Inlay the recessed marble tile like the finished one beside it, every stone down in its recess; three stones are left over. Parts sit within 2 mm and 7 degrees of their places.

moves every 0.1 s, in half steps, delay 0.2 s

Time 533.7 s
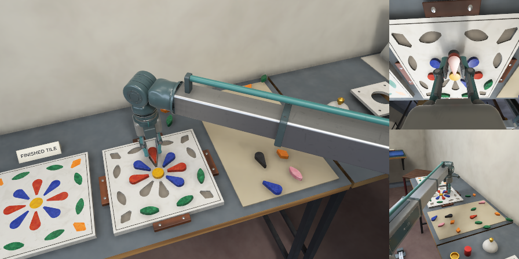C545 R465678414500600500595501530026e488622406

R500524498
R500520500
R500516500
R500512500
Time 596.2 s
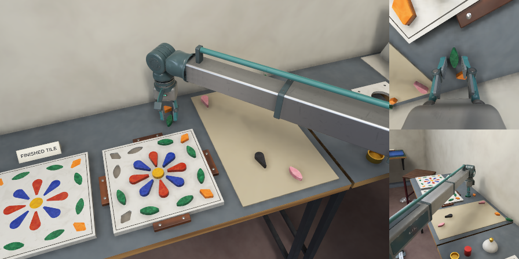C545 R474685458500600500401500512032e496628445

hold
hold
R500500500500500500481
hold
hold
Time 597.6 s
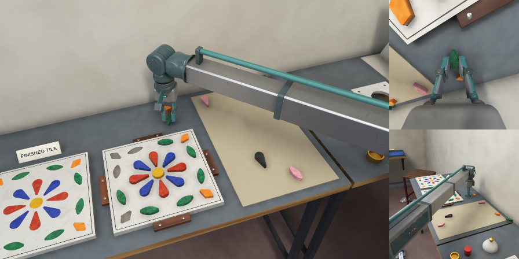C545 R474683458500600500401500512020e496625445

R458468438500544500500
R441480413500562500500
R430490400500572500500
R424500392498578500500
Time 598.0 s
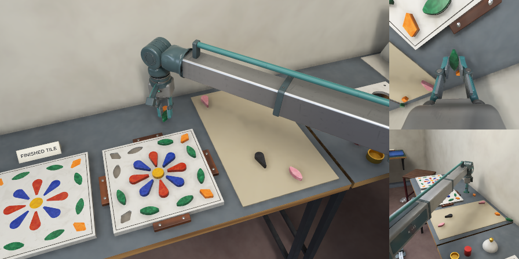C545 R470676451500600500404500530020e490620437

R424508392498580500500
R430512400498574500500
R439514411500566500500
R456514436500548500500
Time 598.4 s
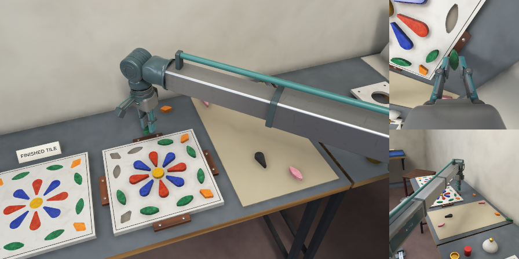C545 R457676433500600500427500569020e478620421

R474514461500530502500
R487510483500514502500
hold
hold
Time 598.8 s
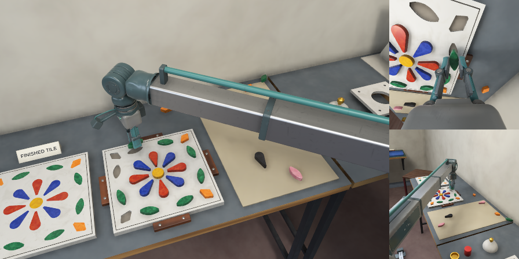C545 R450678422500600500448500586020e473622413

hold
hold
R502510500
R502518500500500498500
R500524500
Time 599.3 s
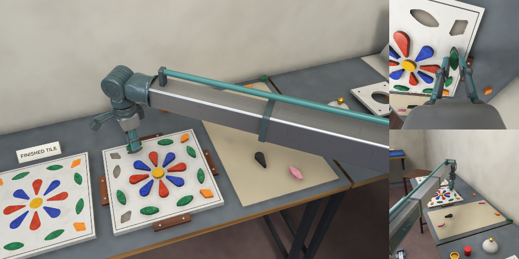C545 R449679422500600500449500586020e473623413

R500520500
R500516500
R500512500
hold
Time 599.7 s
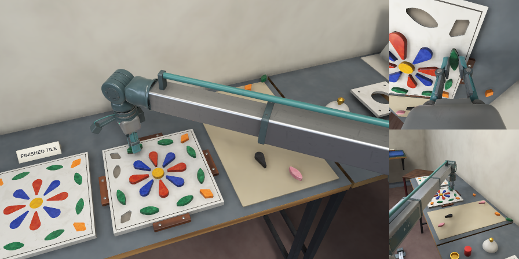C545 R449682422501600500449500586020e473626413

hold
hold
R500502500500500500516
hold
hold
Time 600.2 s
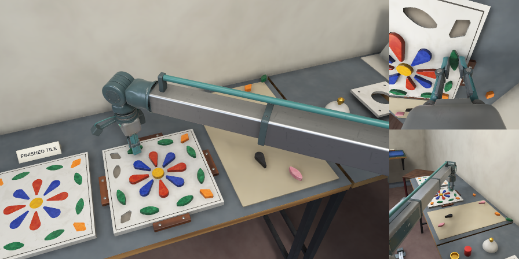C545 R450683422500600500449500586020e473627413

hold
hold
hold
R500492500
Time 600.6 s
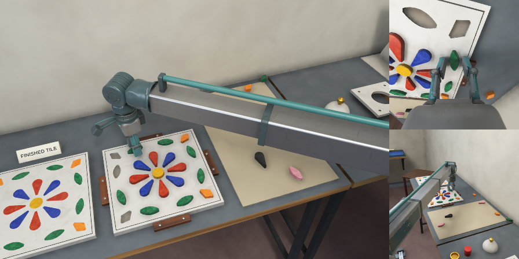C545 R450684422500600500449500586036e473627413

R500480500
R502470504
R505468510
R512472529
R523478555
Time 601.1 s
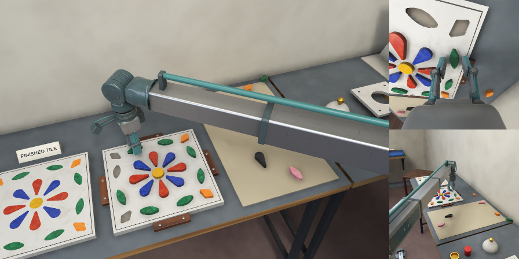C545 R450680422500600500449500586036e473623413

R535484584
R544490606
R549496619
R551500625500498500500
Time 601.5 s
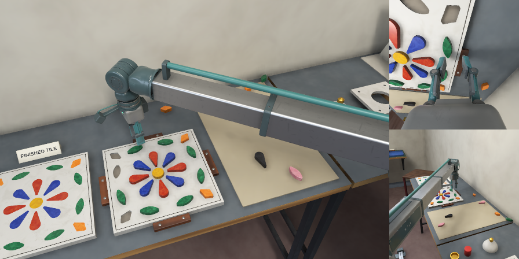C545 R454676432500600500449500586036e477620424

R554504627
R554506627
R551510619
R547512609
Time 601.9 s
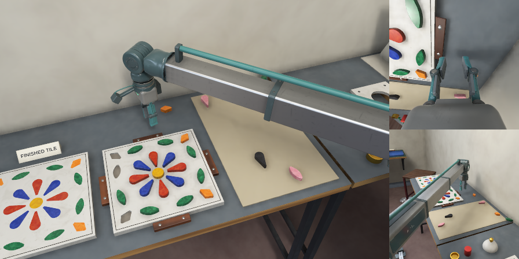C545 R464677456500600500449500586036e485621444

R537512586
R523512559
R512510529
R505506514
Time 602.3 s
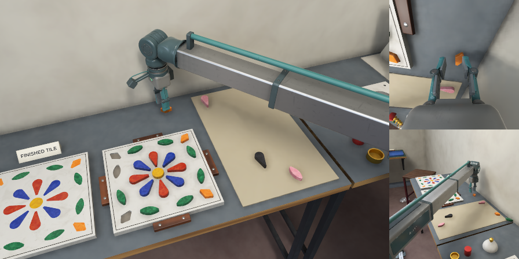C545 R470678471500600500449500586036e491622459

hold
hold
hold
hold
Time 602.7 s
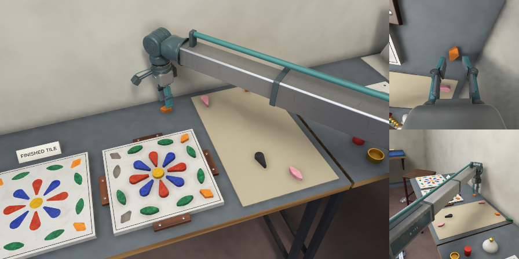C545 R471679474500600500449500586036e491623460

hold
R500516498
R500532500500498502500
R500540500
R500534500
R500520500500500500500
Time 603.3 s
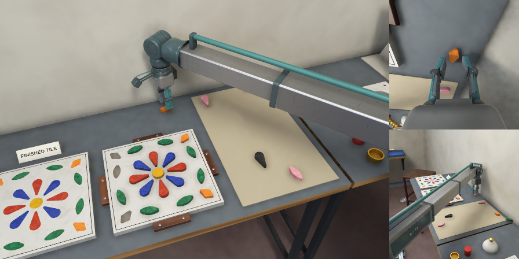C545 R471684474500600500448500585036e492627460

hold
R500504500
hold
hold
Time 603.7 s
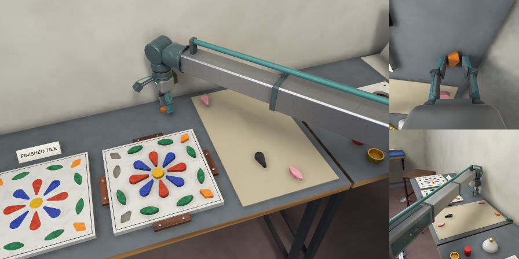C545 R471686474500600500448500585036e492629460

R500500500500500500478
hold
hold
hold
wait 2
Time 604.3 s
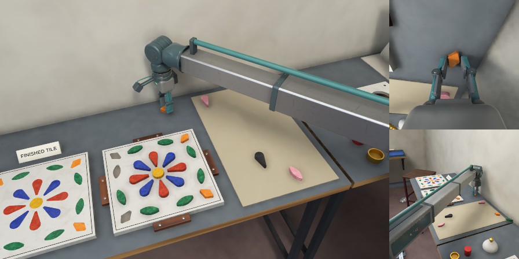C545 R471686474500600500448500585024e492629460

hold
hold
R500490500
R500472500
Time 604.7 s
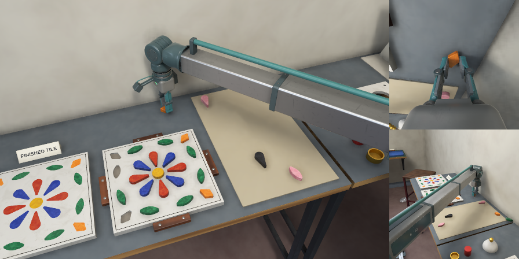C545 R471686474500600500448500585024e492629460

R498456496
R493450488500504500500
R480454467500510500500
R462462438500518500500
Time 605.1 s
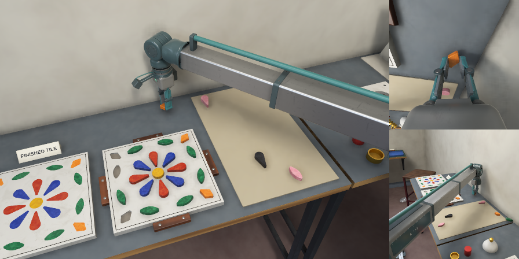C545 R470679473500600500449500586024e491624459

R442474407500526500500
R427484384500534500500
R416492369500538500500
R414498363500540500500
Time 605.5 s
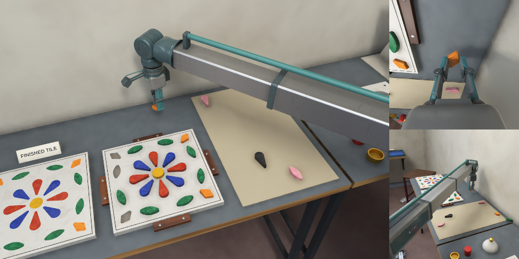C545 R462675460500600500460500592024e484619447

R414502361498542500500
R414508363498542500500
R416512369498540500500
R423514380500536500500
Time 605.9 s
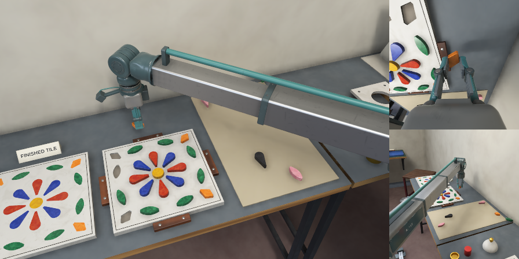C545 R448675436500600500484500599024e470619426

R440514403500528500500
R460514436500518500500
R480512465
R491508486498504502500
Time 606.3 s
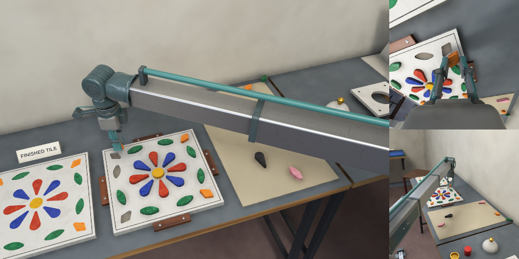C545 R437678418500600500502500600024e460621410

hold
R500500500
R500500500500500500500
hold
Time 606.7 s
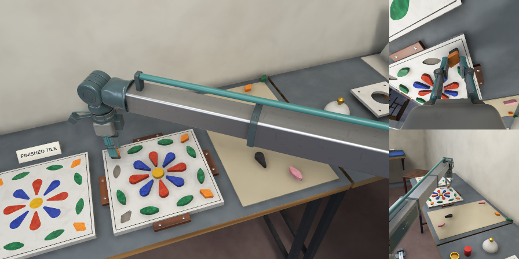C545 R435678417500600500504500600024e459622409

R500502500
R500510500
R500518500500498500500
R500522500
R500520500
R500516500
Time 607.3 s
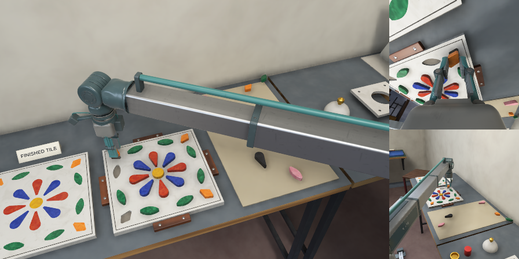C545 R435680417500600500503500600024e459625409

R500512500
hold
hold
hold
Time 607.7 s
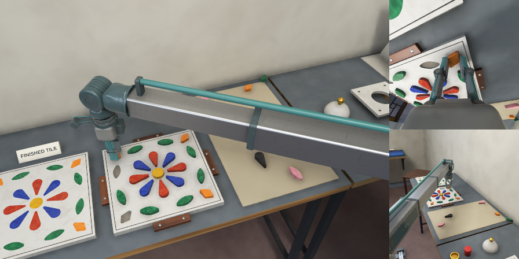C545 R435683417500600500503500600024e459627409

R500500500500500500512
hold
hold
hold
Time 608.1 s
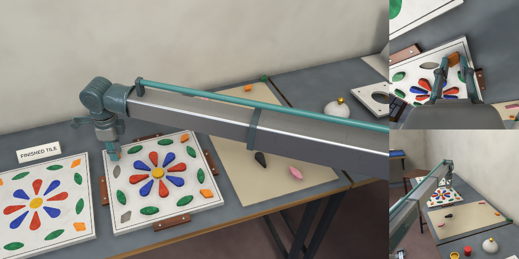C545 R435683417500600500503500600031e459627409

R500498500
R500488500
R502476500
R506468504
R517470513500498500500
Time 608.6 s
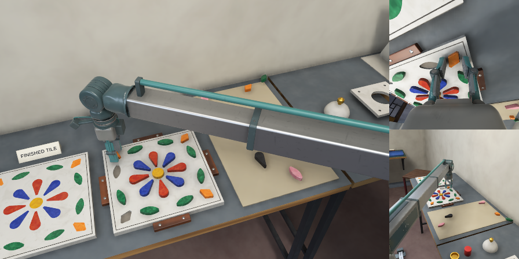C545 R435682417500600500503500600036e459625409

R542476532500494500500
R569482550500492500500
R594486569500488500500
R609492578500486500500
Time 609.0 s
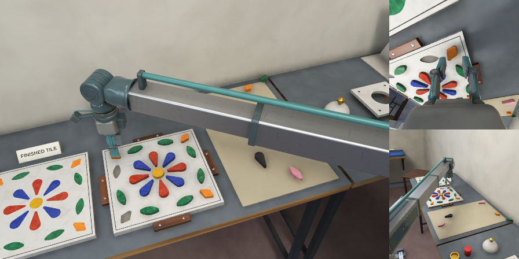C545 R439677420500600500501500600036e465621413

R619496585500486500500
R621500587500486500500
R623500589500484500500
R621500589500484500500
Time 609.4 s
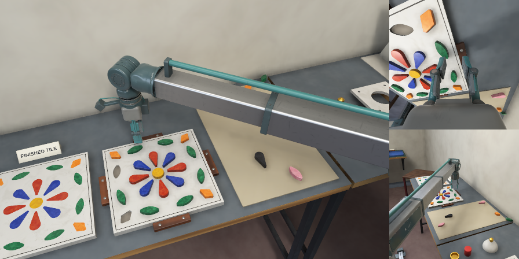C545 R458676433499600500493500600036e484620425

R621500589500484498500
R621500589502486498500
R621500589502486498500
R623500589500486500500
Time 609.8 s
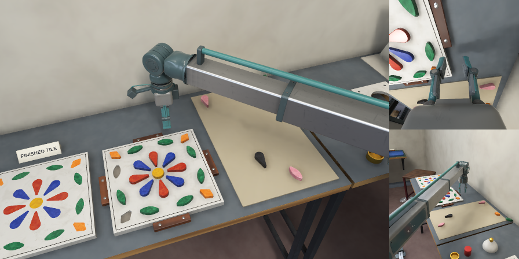C545 R479676448500600499484501599036e503620438

R623500589500484500500
R621500587500484500500
R621500587502484500500
R621500587502486500500
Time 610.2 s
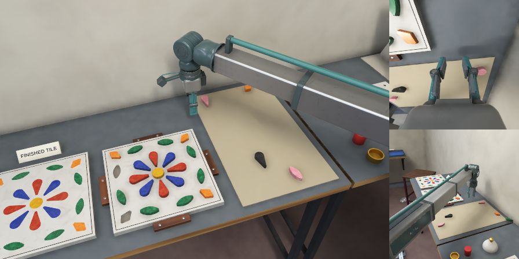C545 R500676464499600499475500597036e523620451

R621502589500486498500
R621504589500486498500
R621506589500484498500
R621508587500484500500
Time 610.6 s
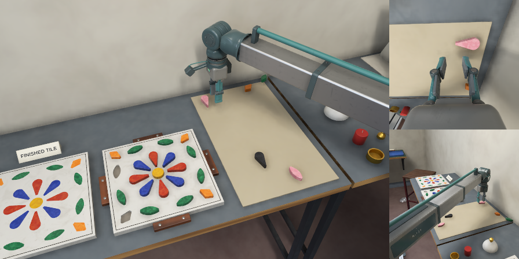C545 R520676479500600500467500594036e541621464

R613510580500486500500
R598512570502488500500
R569512550
R542510532
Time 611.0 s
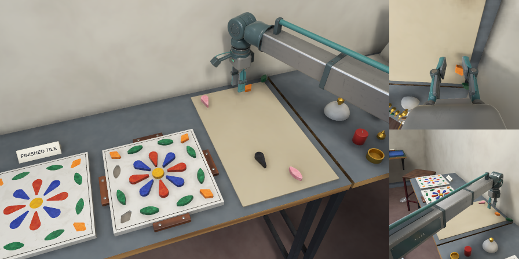C545 R541678494500600499459501591036e559622477

R519506515500498500500
hold
R502502502
hold
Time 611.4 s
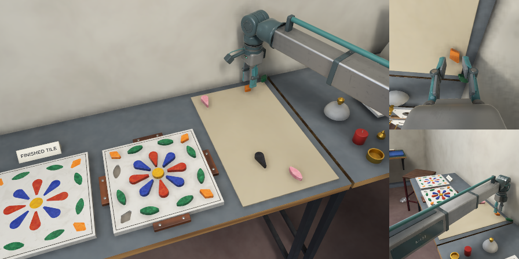C545 R548679499500600500456500590036e564623480

hold
hold
R500512500
R500526500
R500532500500502500500
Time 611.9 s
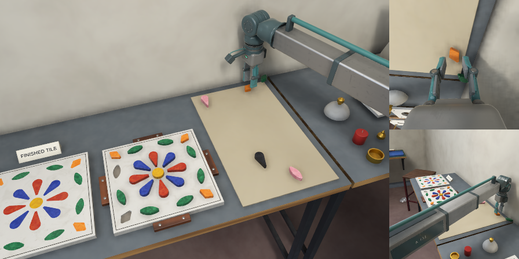C545 R548679500500600500456500590036e564624480

R500528500
hold
hold
hold
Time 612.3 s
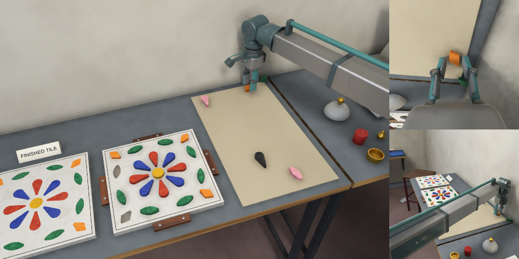C545 R548684500500600500457500590036e564628480

hold
R500500500500500500478
hold
hold
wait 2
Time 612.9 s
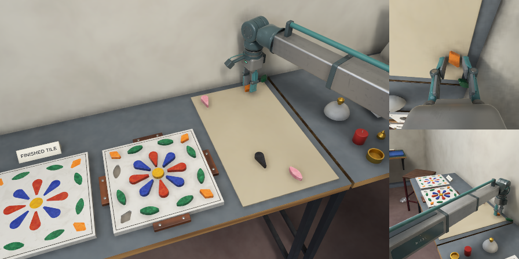C545 R548685500500600500457500590031e564628480

hold
hold
hold
R500492500
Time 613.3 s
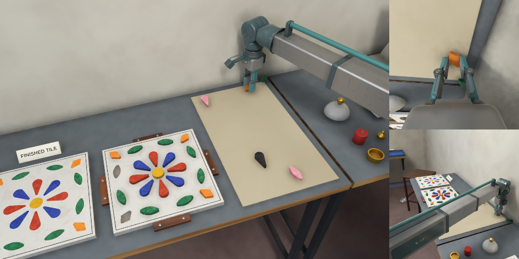C545 R548685500500600500457500590024e564628480

R500476500
R498462496
R493456490
R480462471
R461468444500498500500
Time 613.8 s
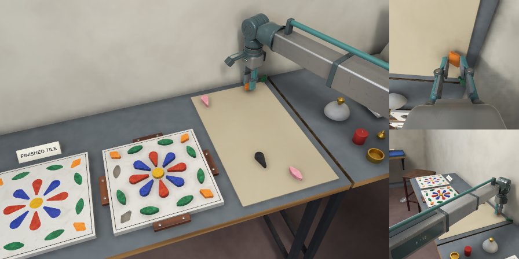C545 R548680499500600500457500590024e563623479

R441476417500496500500
R426484394500494500500
R417494383
R413498377498496500500
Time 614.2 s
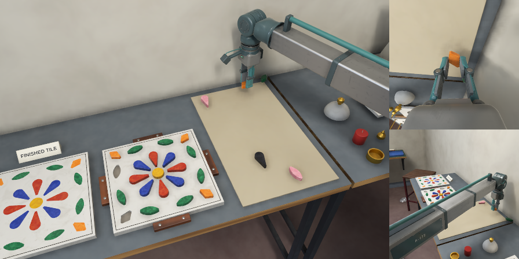C545 R541675489500600500455500589024e556619469

R413500377498496500500
R413500377500494500500
R413500377500494500500
R411500375500494500500
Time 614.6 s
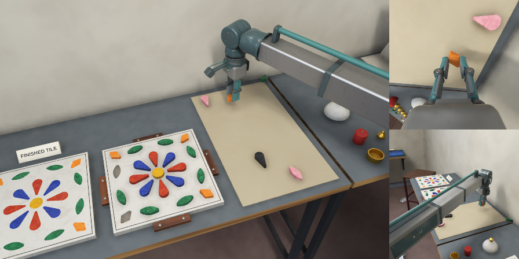C545 R526675469500600500453500588024e543619450

R411500377
R411500377498496502500
R413500377498494502500
R412500375
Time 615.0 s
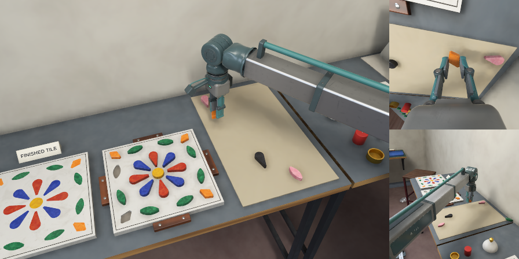C545 R511675447500600500450500587024e530619431

R412500375500494500500
R413500377
R413500377500494500500
R413500377
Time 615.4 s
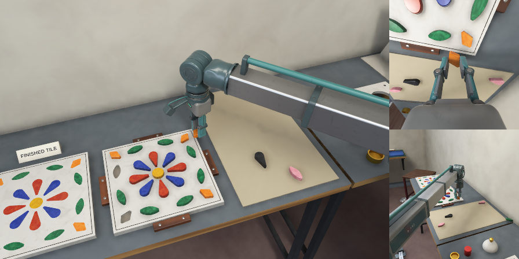C545 R496675426500600500447500585024e517619412

R413498377498494500500
R413498377
R413500377500494500500
R411502375500494500500
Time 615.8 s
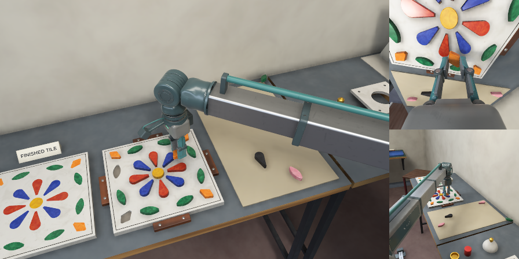C545 R481675405500600500445500583024e503619394

R411506375
R411508377498494500500
R417510383
R424512392500496502500
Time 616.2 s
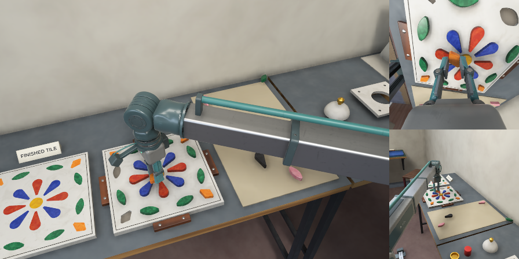C545 R464675381500600500442500582024e489620375

R441514413500496502500
R461514442
R478512469
hold
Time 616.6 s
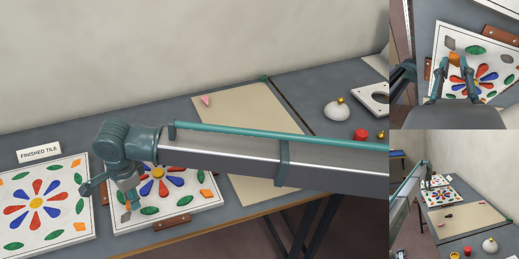C545 R454677365500600500440500580024e478622361

hold
hold
hold
R500510500
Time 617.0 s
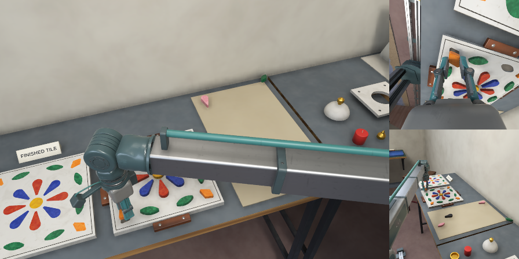C545 R452678363500600500440500580024e477622360

R500518500
R500522500
R500520500
R500516500
R500514500
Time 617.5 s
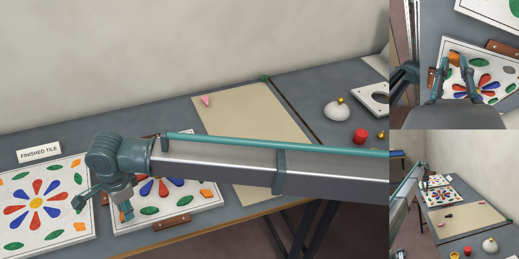C545 R452681363500600500440500580024e477625360

hold
hold
hold
R500500500500500500510
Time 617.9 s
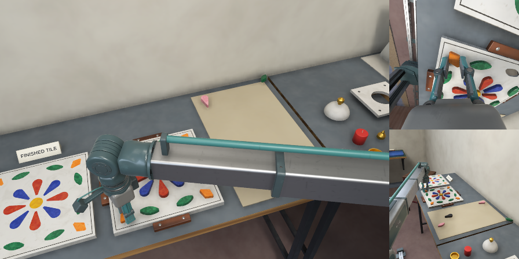C545 R452683363500600500440500580024e477627360

R500500500500500500507
hold
hold
R500498500
